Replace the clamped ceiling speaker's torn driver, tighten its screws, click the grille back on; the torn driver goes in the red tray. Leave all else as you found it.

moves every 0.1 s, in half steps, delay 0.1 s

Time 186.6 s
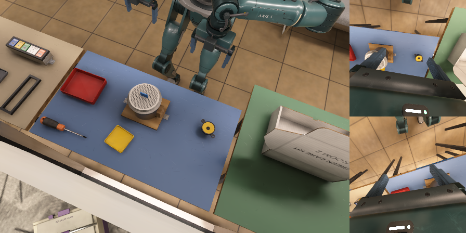C567 R476673430500600500587500450110e416629475 L537658369499600500587501451110e611615376

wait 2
L495502497499502503500
L489504493497504505500
L484508489494506508500
L478510484491508511500
L470512481490512514500
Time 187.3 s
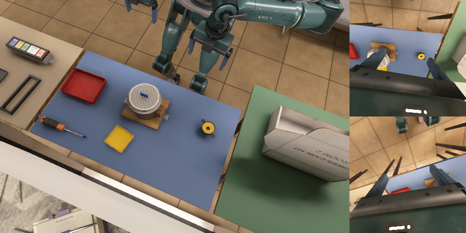C567 R476673430500600500587500450110e416629475 L534659367495600497586503448110e611615376

L463514477487516519500e499506498
L457514472484518522500e499508498
L451512468480522523500e504508499
L446512465479526524500e499512496
L440508465475530525500e499512496
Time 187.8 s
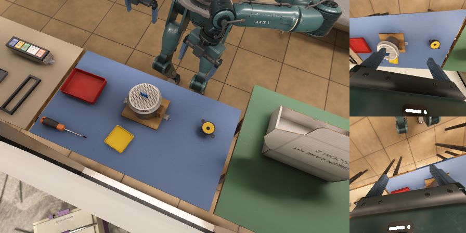C567 R476673430500600500587500450110e416629475 L523662360476596486575509434110e611618375

L435504465470532529500e501516496
L433500465466536531500e503518497
L432494468462540532500e503520497
L430488475456542532500e505524496
L429480484452546533500e505522496
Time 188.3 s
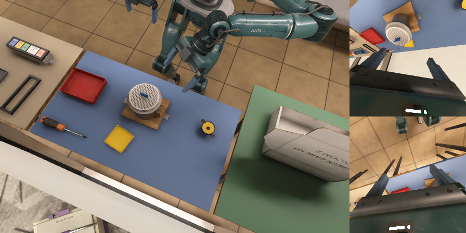C567 R476673430500600500587500450110e416629475 L506662351446579472548502412110e611622374

L430474494448550532500e503520497
L434470505445550531500e503522497
L440470516439552531500e503526497
L453470518430556530500e508524499
L467476522420558525500
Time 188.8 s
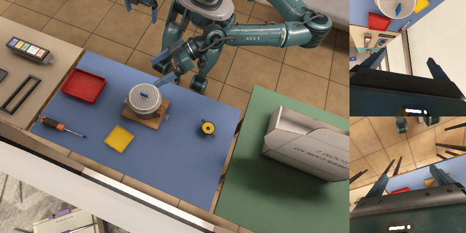C567 R476673430500600500587500450110e416629475 L489655352415544473510462408110e611627373

L477478533413556525500
L473444564413558531500
L469406601418562538500
L475390633421566541500e486492496
L494412650424568538500e486496496
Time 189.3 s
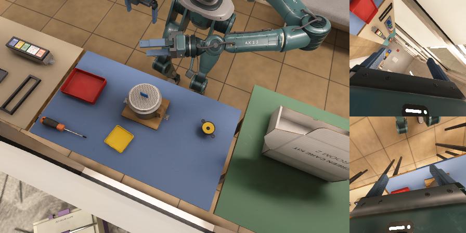C567 R476673430500600500587500450110e416629475 L482640368400506504493408462110e612630373

L516440655424570532500e484494497
L534466651425570528500e484494497
L548496642425570521500e484492497
L560524628425570517500e484490497
L569546603426568512500e482490498
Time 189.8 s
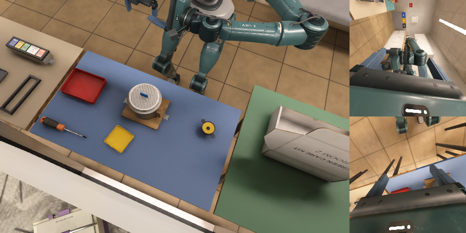C567 R476673430500600500587500450110e416629475 L489631407421506560515405529110e608628372

L572562577426564506500e487488498
L572572552427560502500e487488498
L570576525429554497500e487488498
L565576499430548494500e487492498
L561570480434544491500e487492498
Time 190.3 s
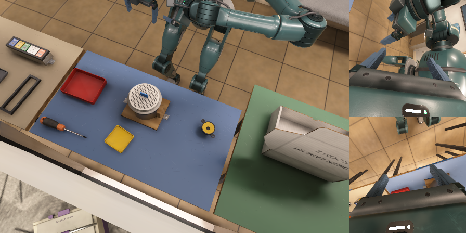C567 R476673430500600500587500450110e416629475 L507648422459552575543439566110e605625372

L555564462435538490500e489490499
L548552450439532489500e489492499
L542542444443528488500e489492499
L536532439449522486500e489492499
L530522439451518487500e489492499
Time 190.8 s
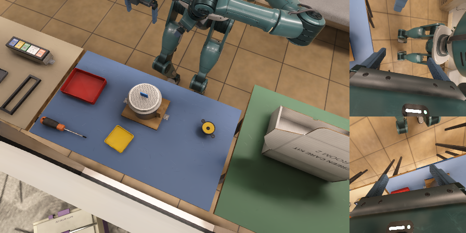C567 R476674430500600500587500450110e416629475 L520663410485589544561474575110e602623372

L524512441456514489500e491496499
L522506446461512490500e494494500
L519502451467508490500e492494501
L514498459472506493500e494496500
L511496469479504494500e494498500
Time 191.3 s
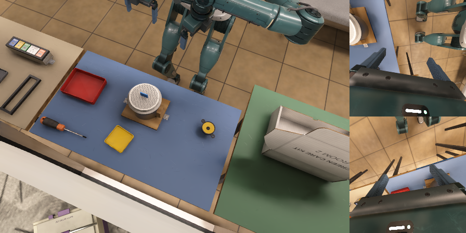C567 R476673430500600500587500450110e416629475 L526665396497599511567494574110e600622372

L509496476484502495500
L505498484490502497500
L502500493495502497500
L501500497
hold
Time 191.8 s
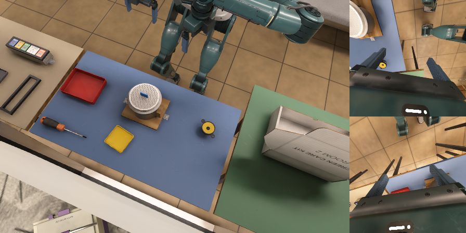C567 R476673430500600500587500450110e416629475 L528664391501600500569500572110e599621372

hold
B503500502
B512500511
B525499524
B540499537
B551499547
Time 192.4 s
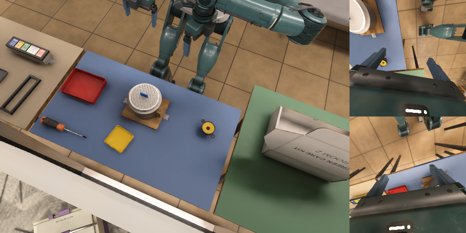C567 R475673421500600499589500454110e414629467 L529664385500600500566500575110e601621369

B559500555
B563500559
B563500558
B560500556
B552500549
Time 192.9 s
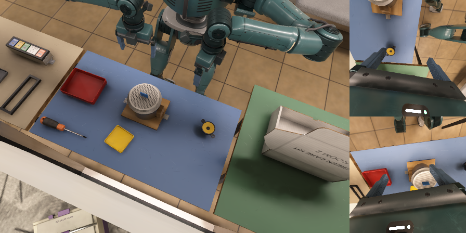C567 R475673381500600500596500473110e407629416 L535664356500600500549500587110e608621356

B542500540
B528500527
B514500513
hold
hold
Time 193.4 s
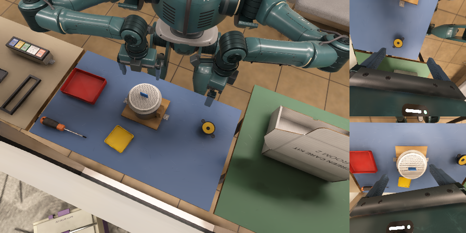C567 R479674359500600500599500483110e407629381 L541664341500600501540499592110e615621348

hold
hold
hold
hold
R481506494500512500460 L482504504500500500460
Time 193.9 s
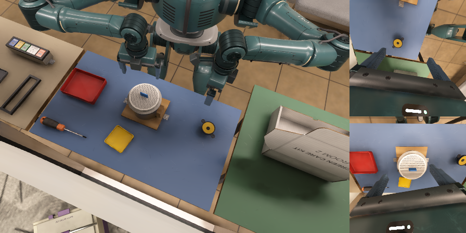C567 R479673360500600500599500483110e407629382 L541664342500600500540500592110e615621348

R457514485500526500460 L462510506500500500460
R425524472500546500460 L432520510500500500460
R403530463500560500460 L410524514500500500460
R389534459500570500461 L394528517500500500460
R387536458500572500500 L392530518498500501460
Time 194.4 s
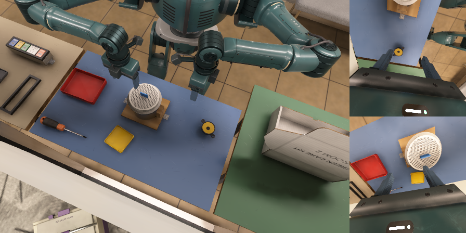C567 R462679354500600500586500449073e400632392 L526668344500600501540499592072e603621342

R386536456501572502500 L390532518498500501460
R386536456501572502500 L389534516501502502467e391504490
R384534457499572503500 L391540516501502502500
R384536457498572501500 L396548516
R389542457498570501500e491506518 L406554515
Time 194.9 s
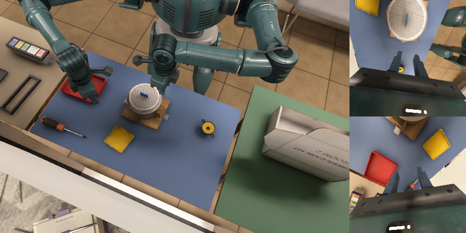C567 R432688342500600500537500407048e393637405 L497677348501600501541499591027e574623338

R389550459501566502500 L418554513
R396556461501560502500 L442544509
R402566461498554501500 L461530505
R409574463498546501500 L482516502
R420572468498538501500
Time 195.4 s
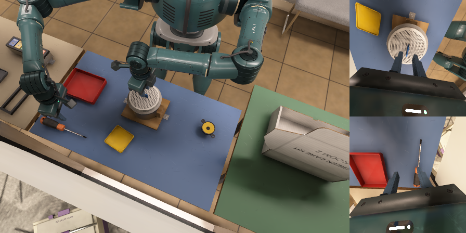C567 R404703332500600500482500402048e392641406 L481689351500600501541499591026e555629341

R439558476499530503500
R463538483499518503500
R484518489500508500500
R496506495
hold
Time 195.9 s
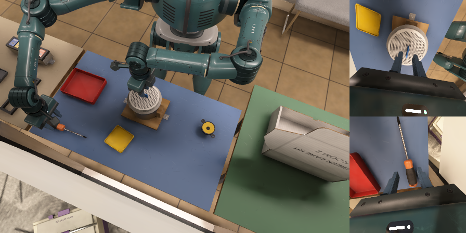C567 R392714328500600501463501407048e395645401 L480689351500600500541500591026e555629341

hold
hold
hold
L497516499
L496530499
L496538499
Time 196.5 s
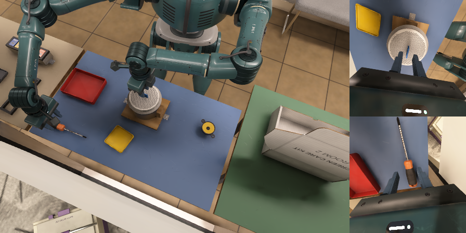C567 R392714328500600500463500407048e395645401 L480690351500600500541500591026e554630341

L498536501
L500522500
L500508500
hold
L500500500498500501474
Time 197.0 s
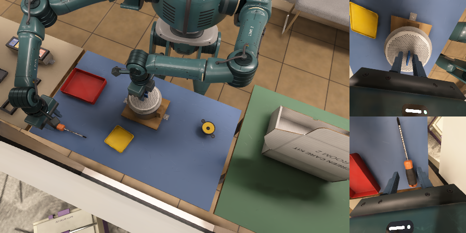C567 R392714328500600500463500407048e395645401 L480697351500600500541500591026e554634341

hold
L500500500500500500500
hold
hold
hold
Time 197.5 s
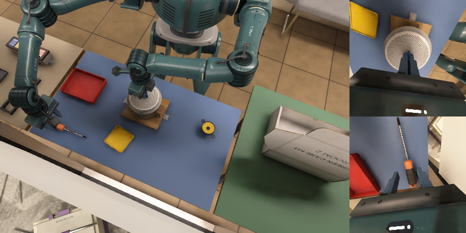C567 R392714328500600500463500407048e395645401 L480697351500600500540500592003e554634341

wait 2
L499488498
L499476498
L499462498
L500460500
L501452497
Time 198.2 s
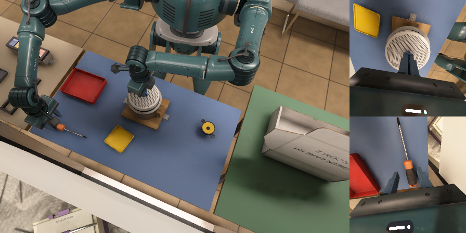C567 R392714328500600500463500407048e395645401 L480692351500600500541500591003e554632341

L506444492
L527454468
L548478442
L563496424
L567504418
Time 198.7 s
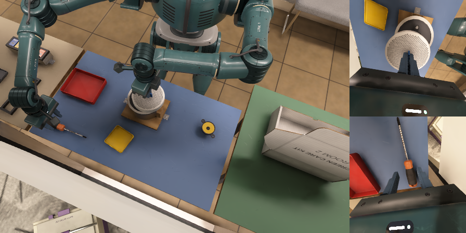C567 R392714328500600500463500407048e395645401 L486682342499600500541500591003e560626340

L569508417
L569510416
L567516418
L563526424
L548554442
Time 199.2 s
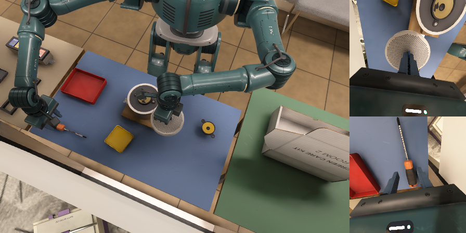C567 R392714328500600500463500407048e395645401 L504685321499600500541500591003e576629337

L531582462
L514602485
L505604496
L501600502
L498588501
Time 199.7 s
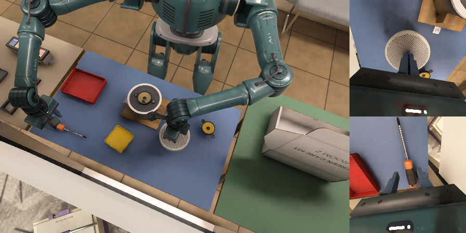C567 R392714328500600500463500407048e395645401 L510708314500600500541500591003e581640337

L498564501
L500540500
L502524499
L500518500
hold
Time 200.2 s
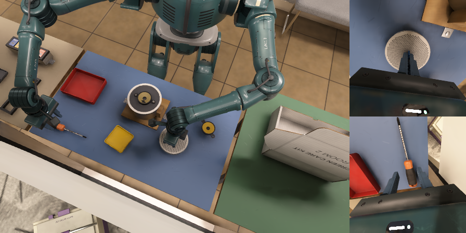C567 R392714328500600500463500407048e395645401 L510721314500600500541500591003e579648337

L500502500
hold
hold
L500500500
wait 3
R499516496 L500500500500500500521
R496532495
R497546497
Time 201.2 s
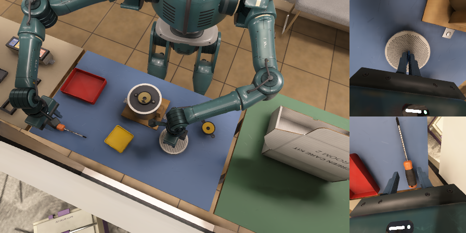C567 R392716327500600500463500407048e395646401 L510721314499600500541500591012e579649337

R497550499 L500496500
R500546500 L500480500
R502538499498500501460 L501458502
R500520500498500501460 L500428500
R498506501500500500460 L500406500
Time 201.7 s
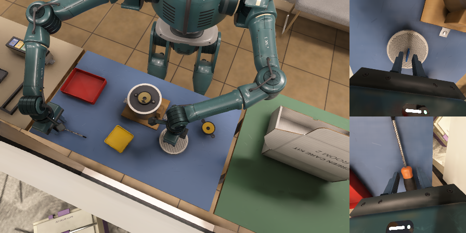C567 R392727327500600500463500407042e397650398 L510716314500600500541500591024e580646337

R500500500500500500463 L497394499
L500400500
L500418500
L500444500
L500472500
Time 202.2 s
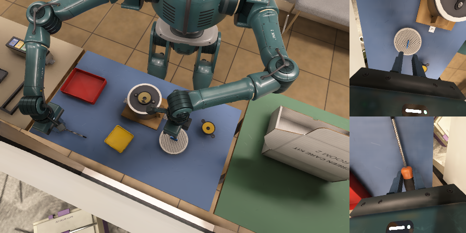C567 R392727327500600500463500407026e397651398 L510691314499600500541501591024e582634337

hold
hold
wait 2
R500480500500502500500 L496488512497510505526
R500456500500506500500 L488472527491522511500
R498422501500510500500 L480446547486538522500
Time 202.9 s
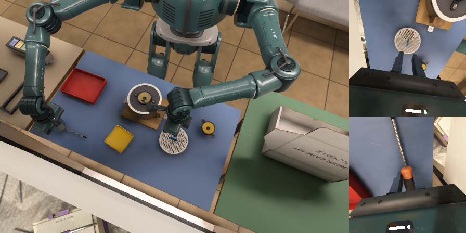C567 R392725327500600500462500407026e396649399 L509688316497600499545503589029e584632337

R501398502500514500500 L473428564482550529500
R509384508500522500500 L469418576478558535500
R523386520500536500500 L468416580476560536500
R547404539500558500500 L467412583478562535500
R569428559502578499500 L467412583478562535500
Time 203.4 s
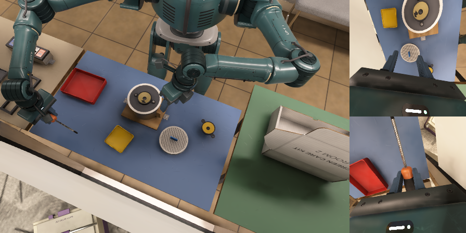C567 R395698330500600499442499418026e392640406 L502668334467594488576534556050e595627339

R581444570502590499500 L466412586479562537500
R586448572502594499500e486480547 L465418584479560537500e516498505
R588448572504594499500 L459446571484556533500e504512499
R589448576509596497500 L451478555489550529500
R589448576515596495500 L454506532495536523500
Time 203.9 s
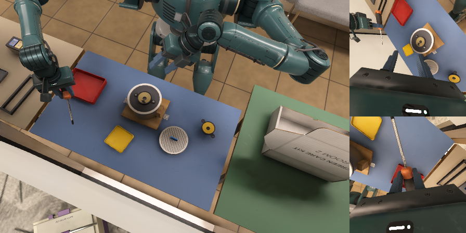C567 R414684346500600500403500476026e390636416 L494650353438578496578562509050e599627340

R589448576517594494500 L465516516499522515500
R590450573520594491500 L483514506500510506500
R593454568521594489500
R594466548523592480500
R597480524522592471500
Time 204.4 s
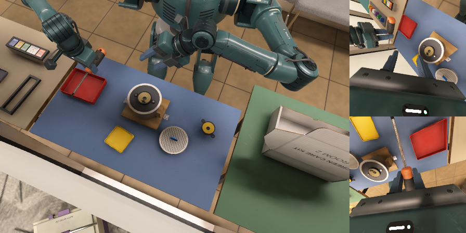C567 R437671365511599511418503558026e389634419 L486652358430571507570571492050e596634339

R597498495522588459500e498504507
R596512472519584451500e498508511
R588518462516578452500
R576518462513570458500
R557512468510552467500
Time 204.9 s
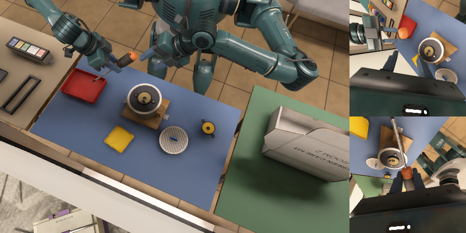C567 R461671364551586505482504598026e389635421 L486652357430571507570571493050e596634339

R537506477505534477500
R519504487502518487500
R504502494501506496500
hold
hold
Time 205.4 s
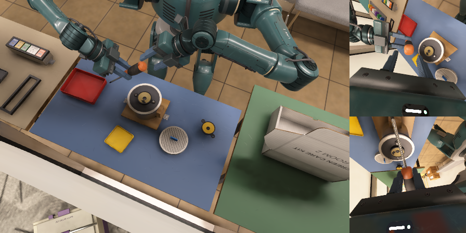C567 R469673359565576493510500599026e388637423 L486652357430571507570571493050e596634339

L488514508
L475528515
R500500500 L463538517
L460544512
L456546508
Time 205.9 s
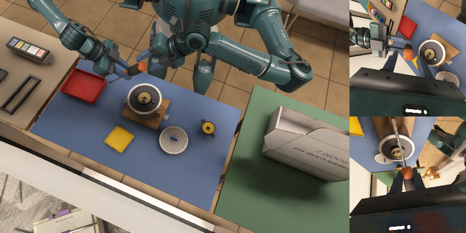C567 R469673359565576494510500599026e388637422 L482657360430571507571571493050e591635338

L456546507
L461540505
L470532504
L484516501
hold
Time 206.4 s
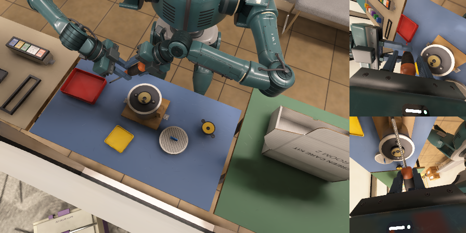C567 R469673359565576494510500600026e388637422 L471668361430571507571571493050e581641337

L500500500
L500500500500500500460
L500500500500500500460
L500500500500500500460
L500500500500500500462
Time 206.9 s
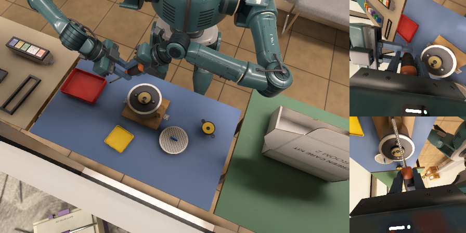C567 R469673359565576494510500600026e388637422 L471668361430571507571571493033e581641337

hold
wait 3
R500500500500500500528
hold
hold
hold
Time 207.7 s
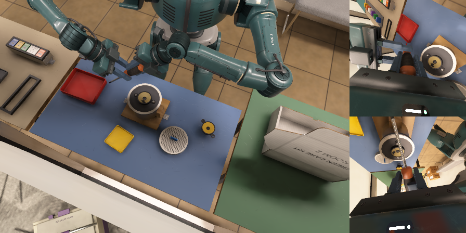C567 R469673359565576493510500600037e388637423 L471668361430571507571570493029e581641337

hold
hold
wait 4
R494492500
R480476503
R460460505499496503500
